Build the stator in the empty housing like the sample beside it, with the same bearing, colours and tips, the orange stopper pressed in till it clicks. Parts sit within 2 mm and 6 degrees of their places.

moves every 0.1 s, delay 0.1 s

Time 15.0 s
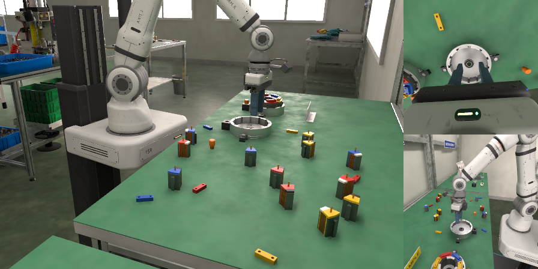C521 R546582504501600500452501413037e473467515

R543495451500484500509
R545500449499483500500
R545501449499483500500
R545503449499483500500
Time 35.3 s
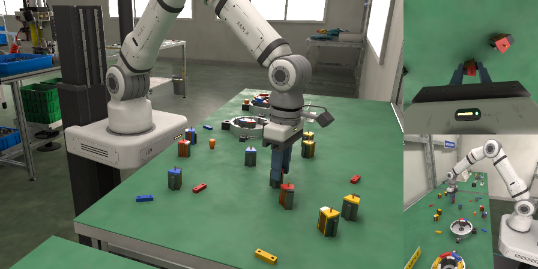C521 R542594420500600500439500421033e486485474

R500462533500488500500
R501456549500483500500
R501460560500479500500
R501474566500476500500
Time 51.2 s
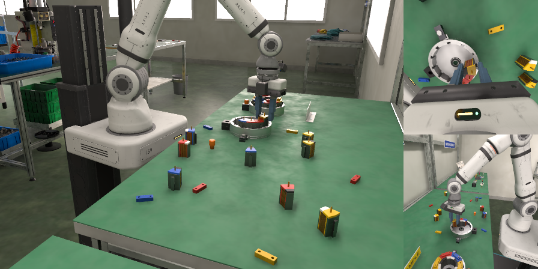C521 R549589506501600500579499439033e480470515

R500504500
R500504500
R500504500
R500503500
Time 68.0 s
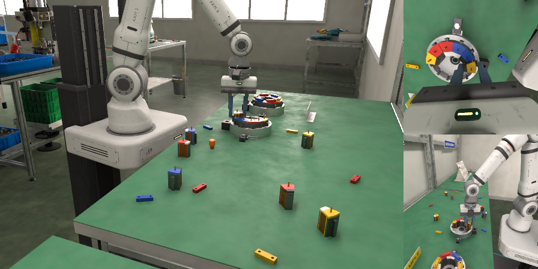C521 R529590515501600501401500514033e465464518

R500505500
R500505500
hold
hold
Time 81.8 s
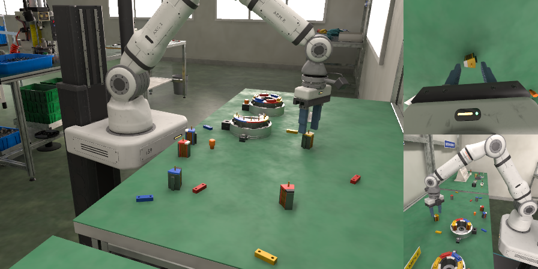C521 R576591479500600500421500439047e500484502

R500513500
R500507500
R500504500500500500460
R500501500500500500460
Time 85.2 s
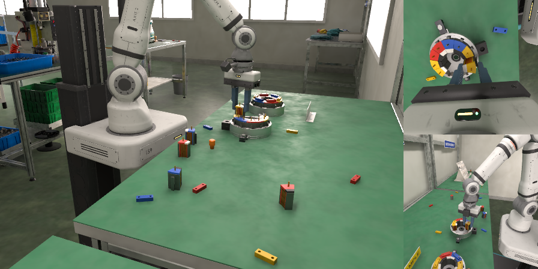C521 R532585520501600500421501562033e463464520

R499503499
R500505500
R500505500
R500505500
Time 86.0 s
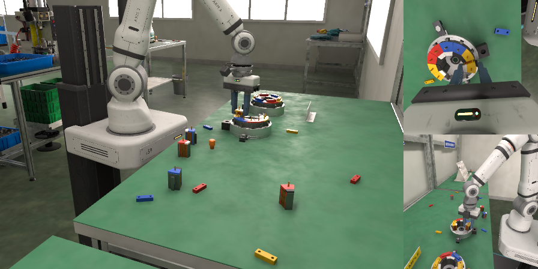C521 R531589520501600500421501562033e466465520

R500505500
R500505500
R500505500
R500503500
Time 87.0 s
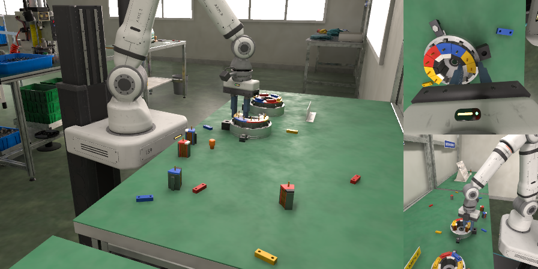C521 R531592520501600500421501562033e468465520

hold
R500497500
R500492500
R499484500
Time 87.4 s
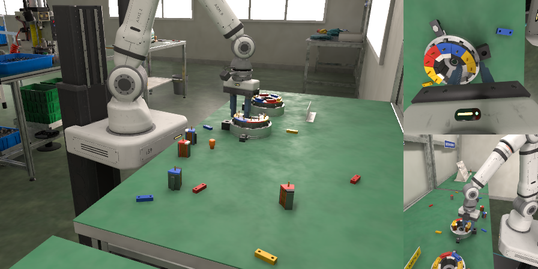C521 R531591520501600500421501562040e467465520

R499474498
R495473491500499500500
R489481479500498500500
R481491465500497501506
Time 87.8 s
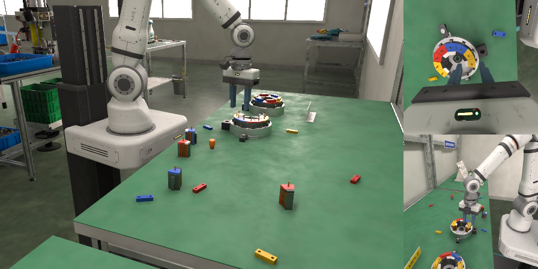C521 R530582517501600500421501561040e461463519

R472497453500497501500
R465500446500496500500
R461501443499495500500
R459503444499495500500
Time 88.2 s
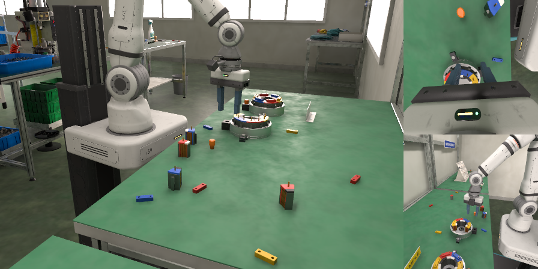C521 R516581496501600501417501556046e449461517

R458506445499495501500
R456507448499495501500
R455508451499495501500
R458508457499496500500
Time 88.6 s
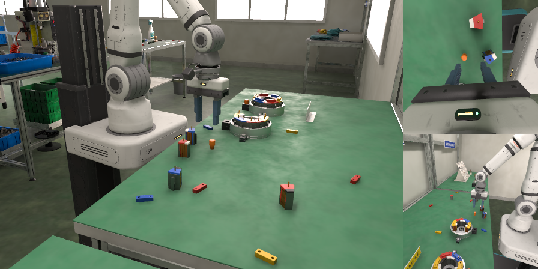C521 R498584475501600501414500550046e444461516

R465507465499497500500
R476505476499498501500
R487503487499498501500
R494502495
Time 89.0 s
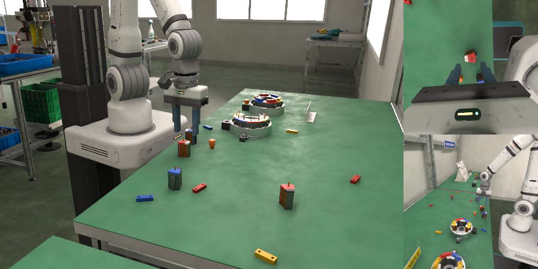C521 R487586464501600500412501548046e444461514

hold
hold
hold
R501504500
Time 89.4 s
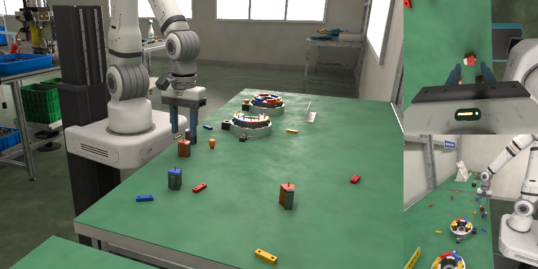C521 R486586464501600500412501547046e444461514

R500508499
R500513499
R500516499500499500500
R500516500
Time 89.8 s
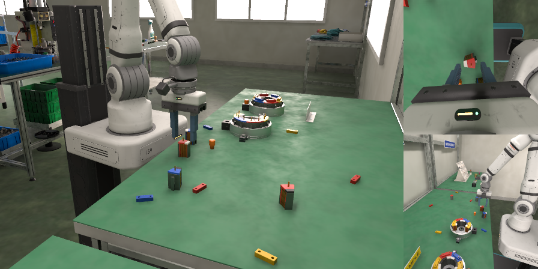C521 R486591464500600500412501547046e448462510

R500513500
R500507501
R500503501500500500460
R500501500500500500460
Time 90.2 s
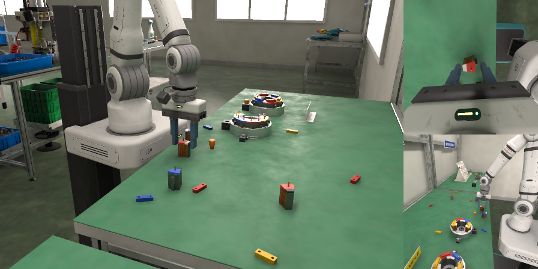C521 R486595464500600500411501546046e450462507

R500501499500500500460
hold
R500500500500500500463
hold
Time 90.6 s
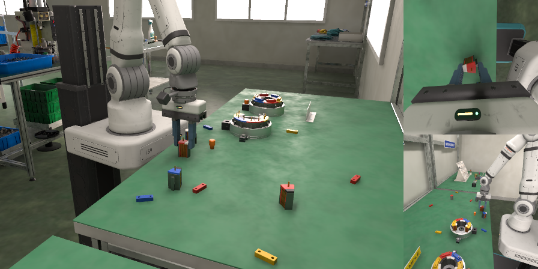C521 R486595464500600500411500546033e450462507

R500499500
R500497500
R500493500
R501485501
R502476502500501500500
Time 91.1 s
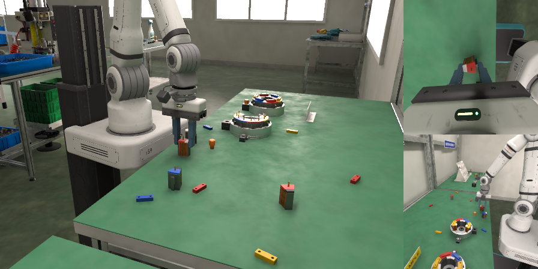C521 R486593464500600500411500546033e449462508

R508469507500503500500
R516466513500506500500
R528468524500510500500
R538472534500514500500
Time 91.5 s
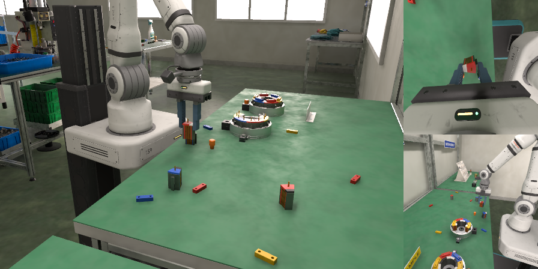C521 R493579469500600499415501553033e441461518

R544481543500516500500
R546490547501517499500
R546496550501518499500
R545499553501518499500
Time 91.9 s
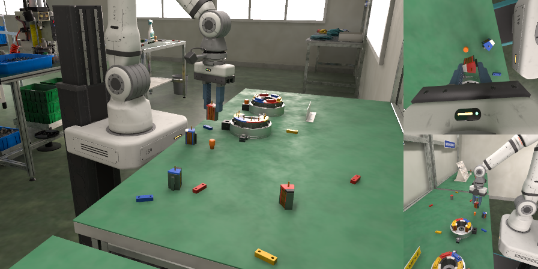C521 R511574487500600500430501572033e443461518

R543500556500518500500
R542501557501518500500
R539501556501517499500
R534502553501516499500
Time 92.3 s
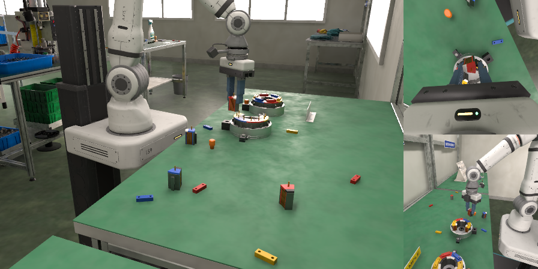C521 R529574510500600500450500587033e453462518

R525505543501513499500
R517511531501509500500
R509521516500505500500
R504526506
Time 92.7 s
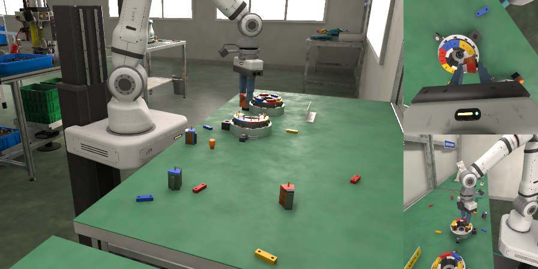C521 R537578523500600500462500593033e463464521

R501522501
R500513500
R499506500
hold
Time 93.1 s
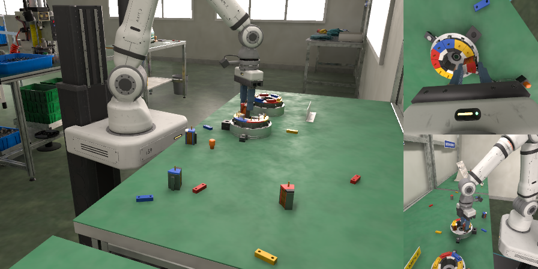C521 R537585523500600500463500593033e467465521

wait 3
R499500500
R498502499
R498504499
R499505500
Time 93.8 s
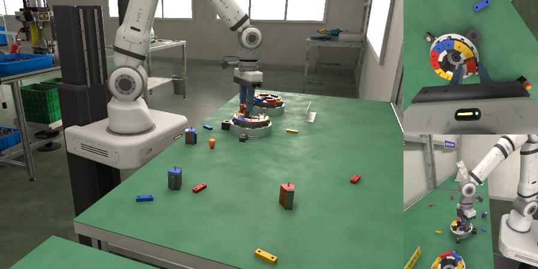C521 R536586523501600500463500593033e468465521

R500505500
R500505500
R500505500
R500505500
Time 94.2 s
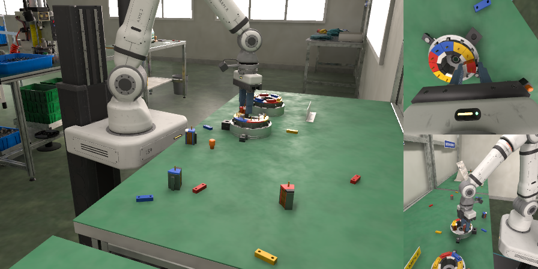C521 R536588523500600500463500593033e469466521

R500505500
R500505500
R500505500
R500505500
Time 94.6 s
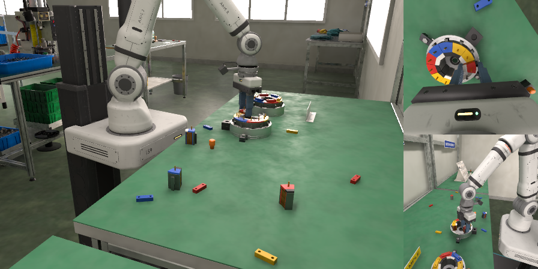C521 R536590523500600500463500593033e471466521

R500505500
R500503500
hold
hold
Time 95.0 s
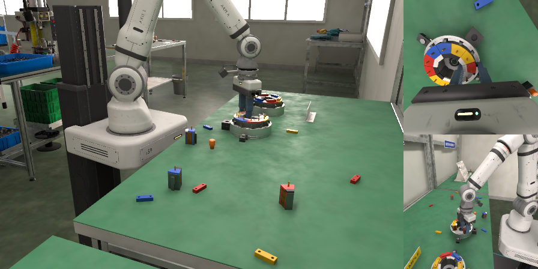C521 R536592523501600500463500593033e472466521

R500500500500500500510
R500500500500500500507
hold
hold
R500499500
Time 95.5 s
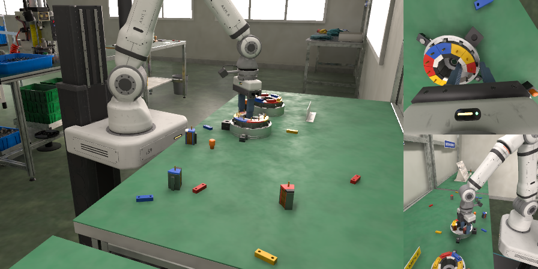C521 R536592523501600500463500593040e472467521

R500495500
R500489500
R499476499500499500500
R496464497500497500500
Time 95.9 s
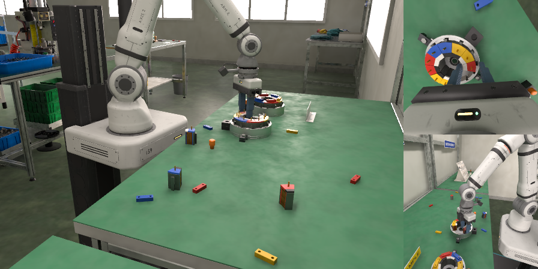C521 R536589523500600500463500593040e469465521

R487455490500491500500
R477454481500484500507
R464462470500474500500
R455473463500467500500
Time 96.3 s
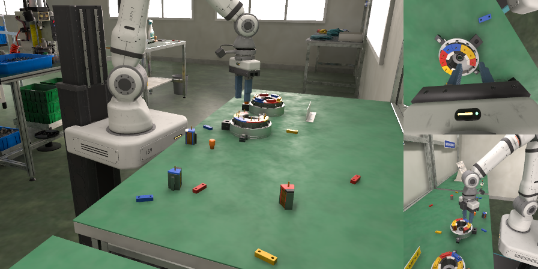C521 R530572518501600500448501585046e449461519

R449486458500463501500
R447494457500462501500
R447499457500462501500
R448500459499463500500
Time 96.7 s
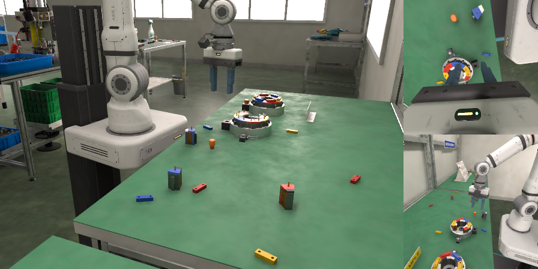C521 R511566503501600501416501554047e433461521

R456501465499469501500
R466501473499475501500
R480501482499484501500
R490501491
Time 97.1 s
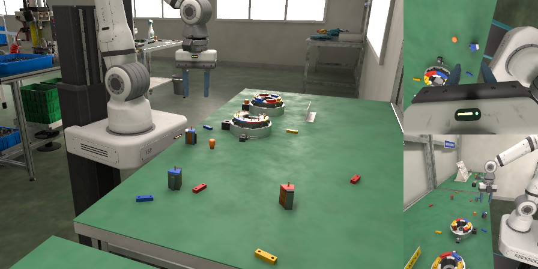C521 R492566489501600500400501509047e421463531

R496501497499498501500
hold
hold
hold
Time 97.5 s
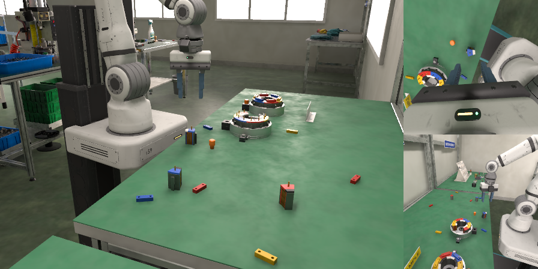C521 R490566488501600499400501506047e421463531

R500505500e501504500
R500512500e501512500
R500521500e502519500
R501526500e503522499
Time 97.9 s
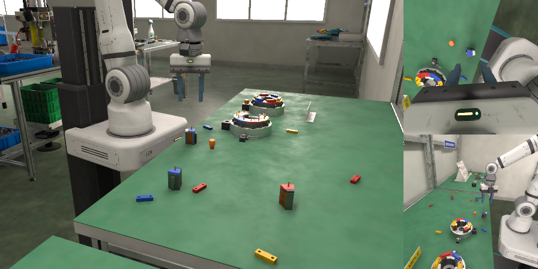C521 R490570488500600499400500506047e422465531

R500527500e503522499
R500523500e501522500
R500521500e500522501
R500520500e500522501
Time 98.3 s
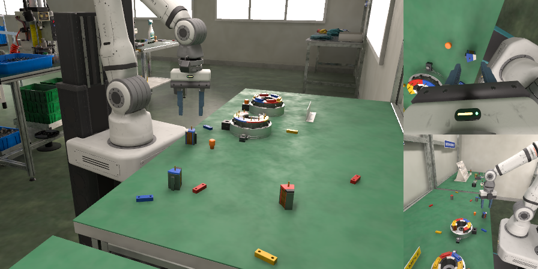C521 R490580488500600499400500506047e423474530

R500517500e498522502
R500510500e496518503
hold
hold
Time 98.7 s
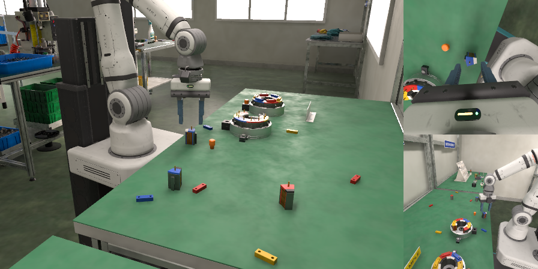C521 R490586488501600499400501506047e421483531

hold
hold
R500504500
R500509500
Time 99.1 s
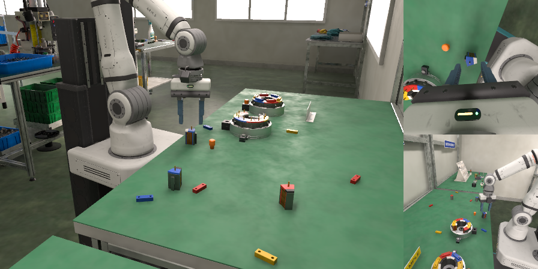C521 R490587488500600499400501506047e422483531

R500514499
R500516500501499500500
R500515500
R500513500
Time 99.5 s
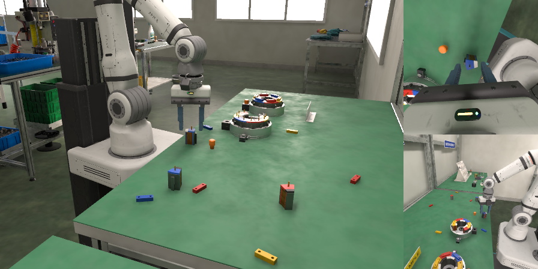C521 R491593487500600500400500505047e426482528

R500508500
R500504500499500500460
R500501500500500500460
R500501500500500500460
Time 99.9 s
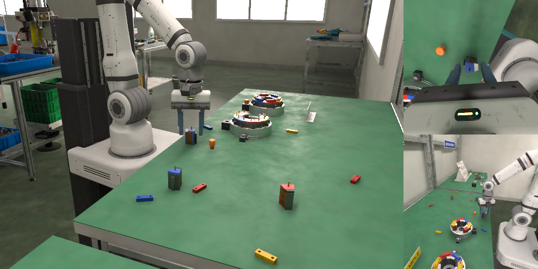C521 R491595487500600500400500505042e427482527

R500500500500500500460
R500500500500500500466
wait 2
R500498500
R500494500
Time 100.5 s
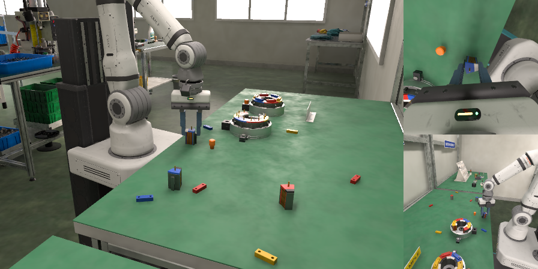C521 R491595487500600500400500505033e427482527

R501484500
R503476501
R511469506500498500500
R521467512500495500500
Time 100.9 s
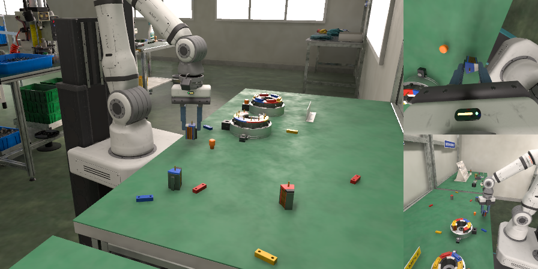C521 R491588488500600500400500505033e423483530

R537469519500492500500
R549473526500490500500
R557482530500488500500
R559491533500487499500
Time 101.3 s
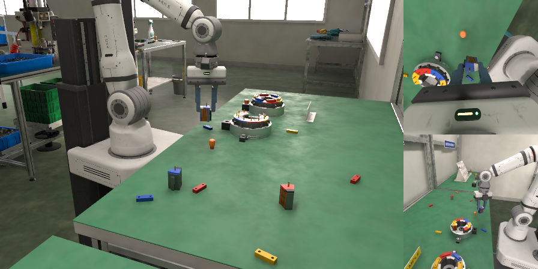C521 R504577494500600499400500495034e425482525

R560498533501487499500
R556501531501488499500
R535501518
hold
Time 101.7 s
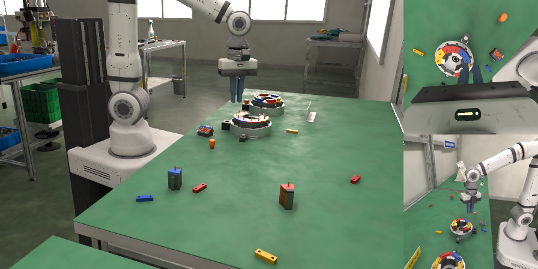C521 R531574508500600499403500476000e446481519

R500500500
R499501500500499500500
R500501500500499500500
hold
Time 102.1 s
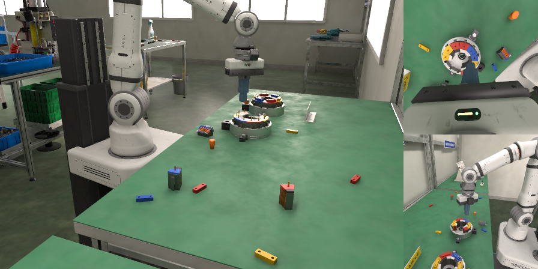C521 R531575509501600500403501475000e446481519

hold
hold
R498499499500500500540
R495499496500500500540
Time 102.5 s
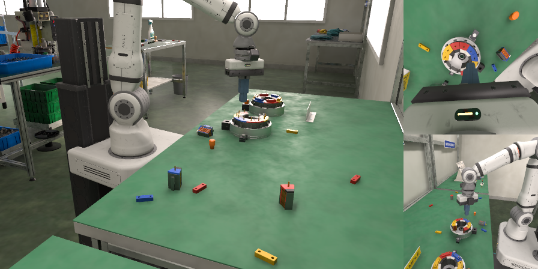C521 R531574508501600500403501475000e446481519

R488499490500500500540
R480499485500500500540
R475499482500500500540
R476499483500500500540
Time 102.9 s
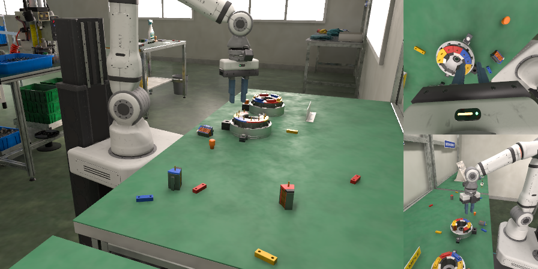C521 R524574503501600500403501475035e439481520

R484500488500500501535
R492500493
R498500497
R499500499500500500500
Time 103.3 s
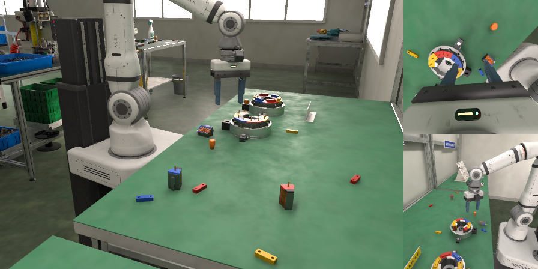C521 R519574500500600500403500475070e436481521

hold
hold
R499502501500498500479
R496504501500495500500
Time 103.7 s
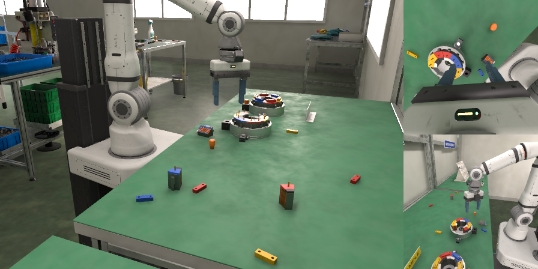C521 R519574500500600500403500474068e436481521

R489511503500487500500
R481518504500479500500
R474525506500471500500
R470528506500467500500
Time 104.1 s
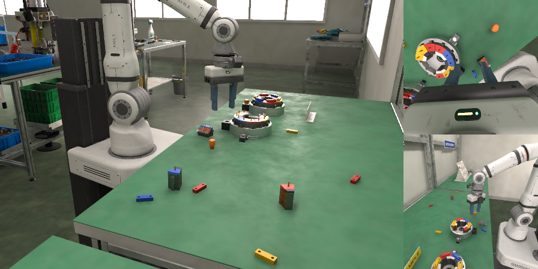C521 R514580501501600500411500454049e433481521

R471526506500468500500
R476522505500473500500
R485515504500482500500
R492508502500491500500
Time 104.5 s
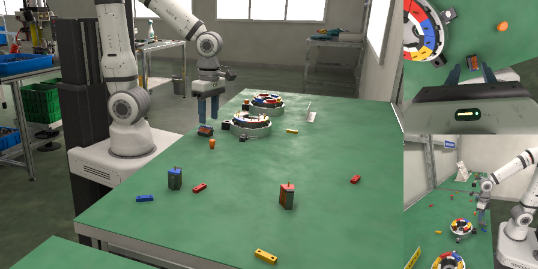C521 R503591504501600500439500421049e427481523

R497502500500497500500
R499500500
R500500500
hold
